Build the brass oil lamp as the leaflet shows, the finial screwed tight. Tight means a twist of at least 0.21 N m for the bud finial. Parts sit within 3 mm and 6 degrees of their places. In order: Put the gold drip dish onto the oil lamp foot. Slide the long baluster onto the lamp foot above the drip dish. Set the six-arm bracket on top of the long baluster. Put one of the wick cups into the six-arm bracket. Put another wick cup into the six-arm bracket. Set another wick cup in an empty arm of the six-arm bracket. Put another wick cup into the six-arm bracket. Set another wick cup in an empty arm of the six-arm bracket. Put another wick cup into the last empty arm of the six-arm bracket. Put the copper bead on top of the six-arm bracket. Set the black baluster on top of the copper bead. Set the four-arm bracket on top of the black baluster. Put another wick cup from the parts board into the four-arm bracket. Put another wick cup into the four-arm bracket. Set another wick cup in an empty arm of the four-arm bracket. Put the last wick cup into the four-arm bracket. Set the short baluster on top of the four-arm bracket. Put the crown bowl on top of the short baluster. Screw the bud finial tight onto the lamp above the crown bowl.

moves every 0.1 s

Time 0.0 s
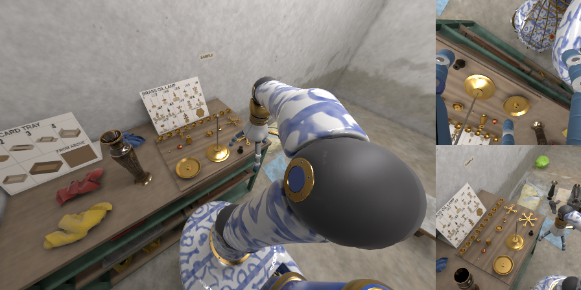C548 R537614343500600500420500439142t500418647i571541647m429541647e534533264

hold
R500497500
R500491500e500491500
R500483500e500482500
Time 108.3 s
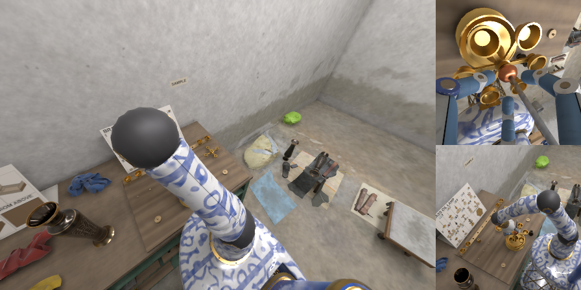C548 R462652333546588508587453515042t500471646i525514646m475514646e478541288

R467459501500482499500
R465463504500478499500
R463473511500475499500
R463484519500474499500
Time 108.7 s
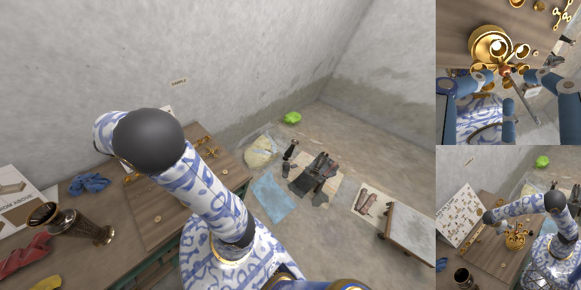C548 R449638335543588520580453537046t500469646i527516646m473516646e480539285

R469496527501473499500
R478504533501473500500
R487509536501473500500
R495512538501473500500
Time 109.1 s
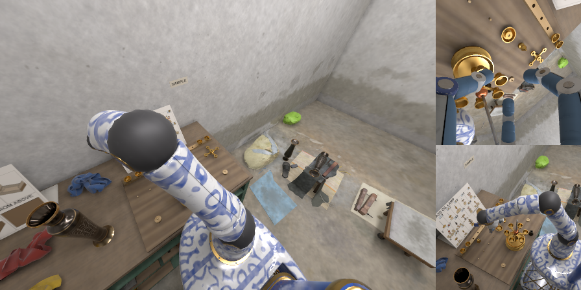C548 R437637350531588537555452568046t500469646i527516646m473516646e477542288

R503513536501473500500
R509514535501473501500
R515514533500473501500
R520513530500473501500
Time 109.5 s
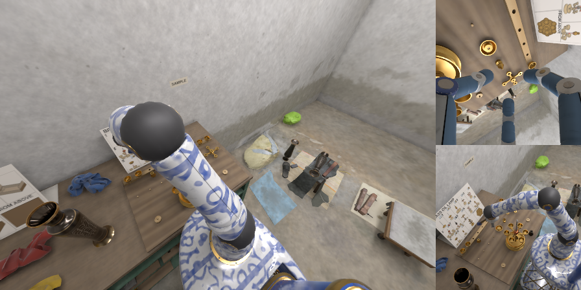C548 R439643365515588546525452584046t500469646i527516646m473516646e480541293

R525513526501473501500
R529513521501473500500
R532513516501473500500
R534513512500474501500
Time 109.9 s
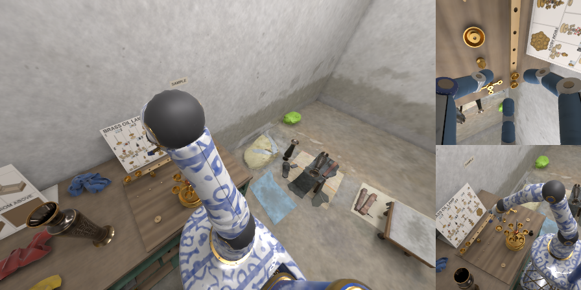C548 R450649375495587549490451587046t500469646i527516646m473516646e489538297

R534512507500475501500
R532511503500476501500
R529510499500479500500
R526509498500481500500
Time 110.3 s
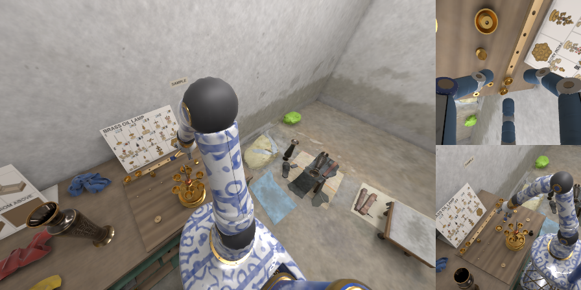C548 R462653377480587545464451579046t500469646i527516646m473516646e504536304

R523509496500482500500
R524510495500482501500
R524511493500482501500
R526511492500481501500
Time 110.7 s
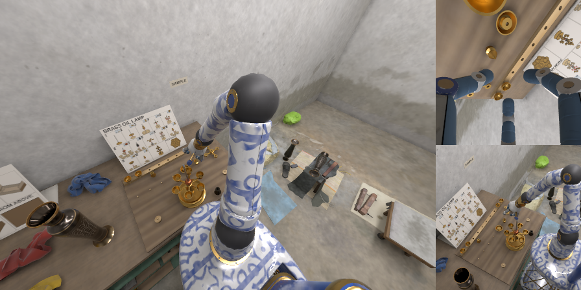C548 R472657375468587538444450566046t500469646i527516646m473516646e524539311

R529512489499478501500
R532513486499475501500e588537509
R533514484500474501500e588546501
R532516481500474501500e583555494
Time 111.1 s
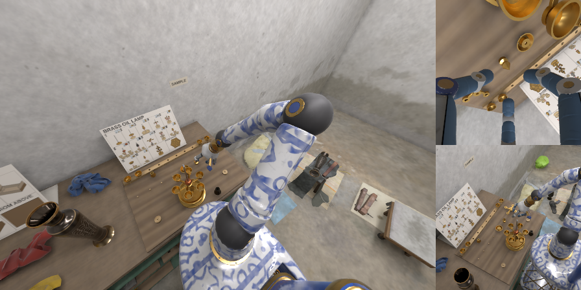C548 R486663368455586523423449540046t500469646i527516646m473516646e559553315

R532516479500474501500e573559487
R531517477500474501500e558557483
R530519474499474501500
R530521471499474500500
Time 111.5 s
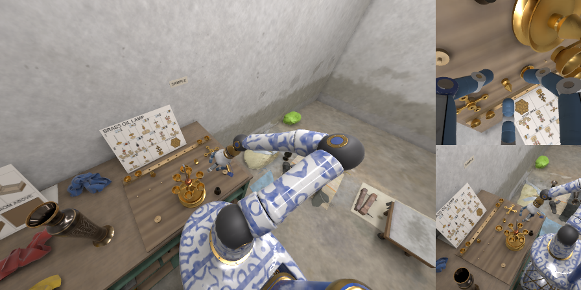C548 R499670358448585505415448507046t500469646i527516646m473516646e586577307

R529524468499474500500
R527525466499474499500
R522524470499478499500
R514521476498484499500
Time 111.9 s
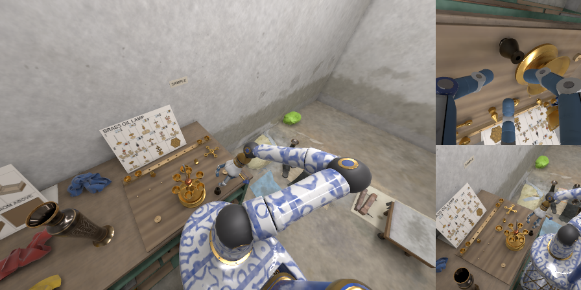C548 R510680344449585487419447476046t500469646i527516646m473516646e594590300

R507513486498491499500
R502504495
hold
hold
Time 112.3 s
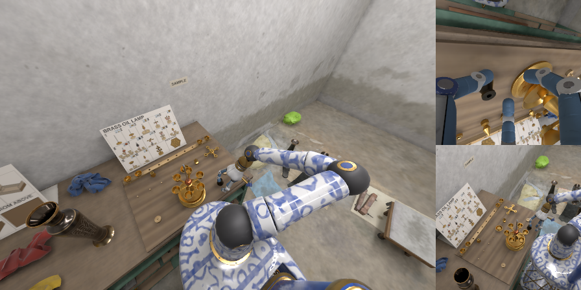C548 R512683340451585482421447470046t500469646i527516646m473516646e595592300

R504489506
R508479514e500495496
R511485523e500502503
R511499529
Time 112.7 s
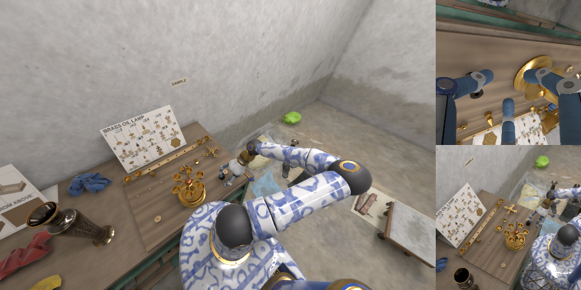C548 R515678344451585482420448470046t500469646i527516646m473516646e595591300

R505512524
R498519515
R497514507
R499505502
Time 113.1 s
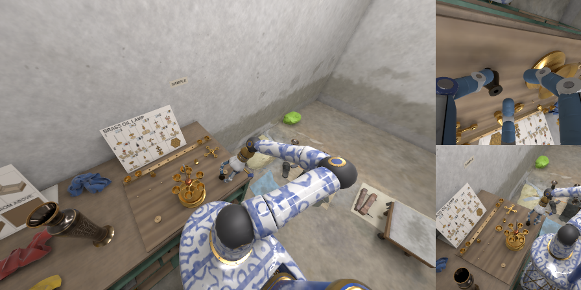C548 R516684353451585481421447470046t500469646i527516646m473516646e594596306

hold
hold
R502490505
R505482510
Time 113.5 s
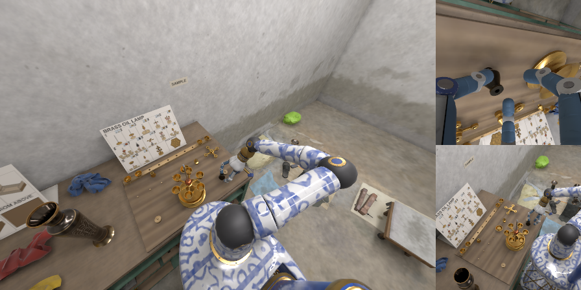C548 R516682354451585481420447470046t500469646i527516646m473516646e593596306

R508487517
R508499522
R503510519
R498515511e498514511
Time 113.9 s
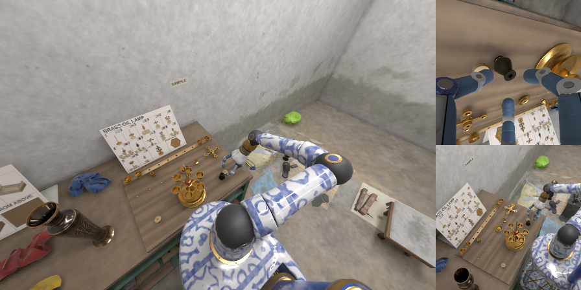C548 R519681362451585481420447470046t500469646i527516646m473516646e592597310

R498511504
R499504501
hold
hold
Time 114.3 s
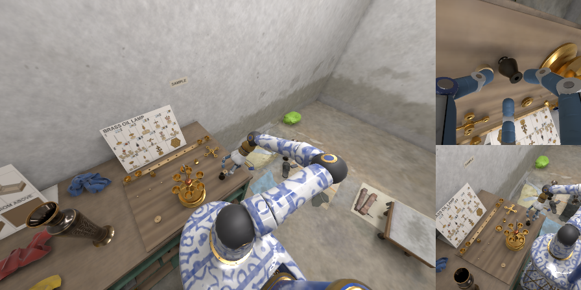C548 R518684363451585481420447470046t500469646i527516646m473516646e592599312

R495508498
R490517497
R488521496
R488520496
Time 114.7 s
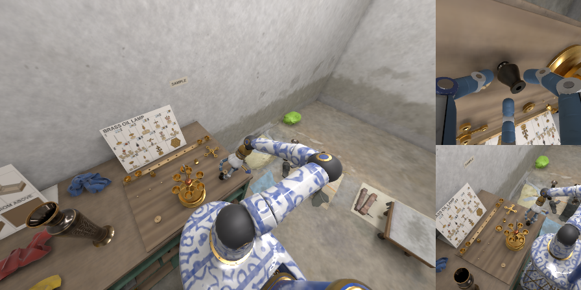C548 R514691362451585481420447470046t500469646i527516646m473516646e591602314

R490516496
R493512497
R496507498
hold
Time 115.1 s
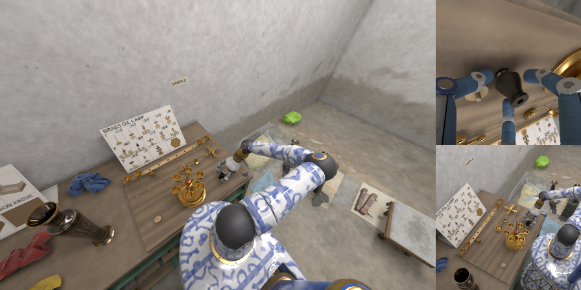C548 R512695360451585481420447470046t500469646i527516646m473516646e590604317

hold
Rt500502500i499499500m502499500
Rt500507500i494496500m507496500
Rt500511500i491494500m510494500
Rt500503499i496498499m504497499
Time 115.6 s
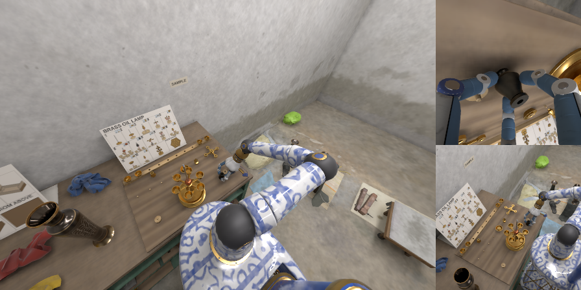C548 R512695360451585481420447470031t500477647i521512646m479512647e590604317

Rt500513495i483490492m517490492
Rt500525487i470483480m530483479
Rt500531481i463479471m537479470
Rm536480471
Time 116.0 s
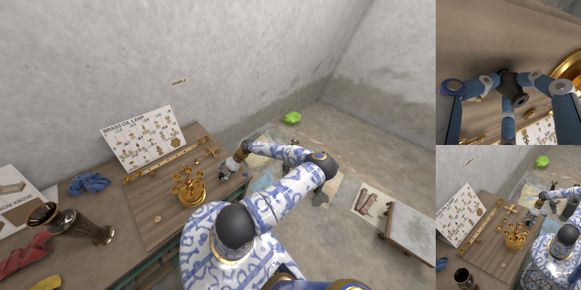C548 R512695360451585481420447470025t500480645i518510645m482510645e590604317

Ri465481472
Rt500528483
hold
R500498500
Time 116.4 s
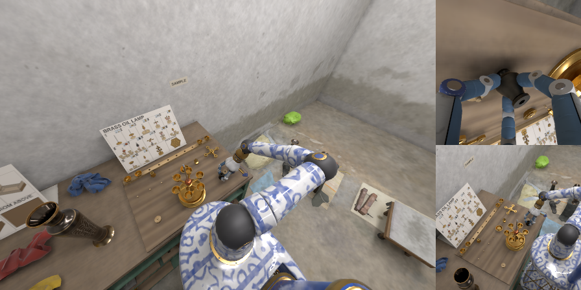C548 R512695360451585481420447470025t500481644i518510645m482510645e590604317

R500493500
R500487500
R500482500e501492496
R500476500e502490493
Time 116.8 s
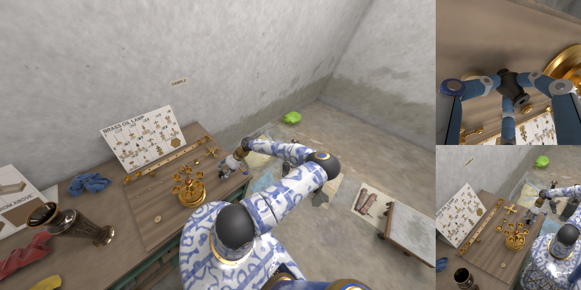C548 R512689360451585481420448470024t500481644i518510645m482510645e590602316

R497467498
R493459495
R489454492
R487451492e497475490
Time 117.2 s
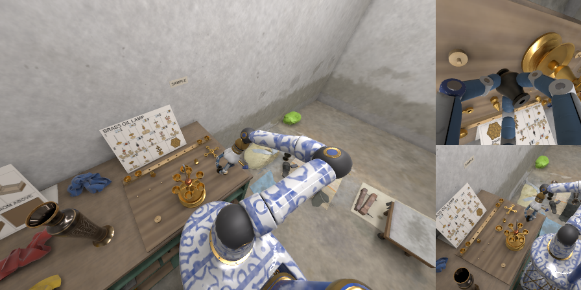C548 R508671358451585482420448470024t500481644i518510645m482510645e590591312

R491448495500496501500e496478492
R497447499499493501500e495482496
R497447501499491501500e493484500
R493448499499489501500e491485504
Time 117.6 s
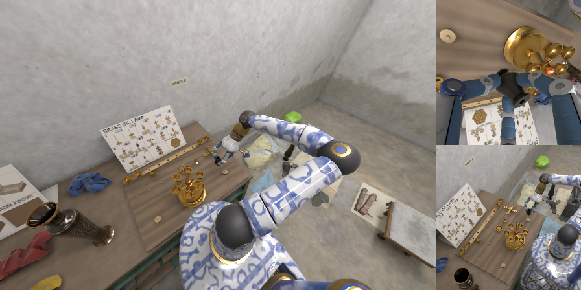C548 R506648357453585477424448462024t500481644i518510645m482510645e587582309

R484451494500488501500e488485508
R477455489500487500500
R470459485499487500500
R466463482499487501500
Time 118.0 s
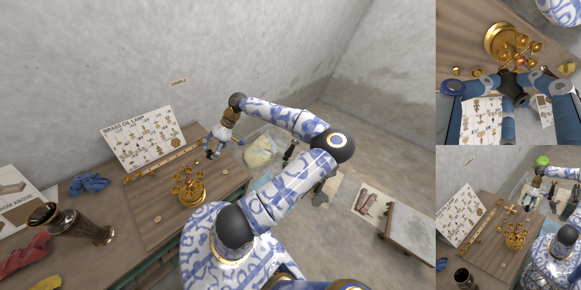C548 R496629351459586469432448448024t500481644i518510645m482510645e581574313

R463468479499487501500
R461472477499488501500
R459475476500489501500
R460478476500490501500
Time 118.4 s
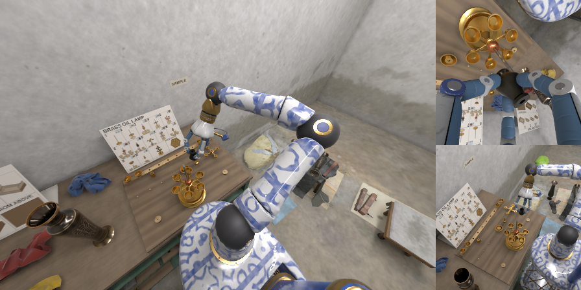C548 R479618341465586462442448437024t500481644i518510645m482510645e571567320

R466485479499493501500
R474491484499496501500
R486496492
hold
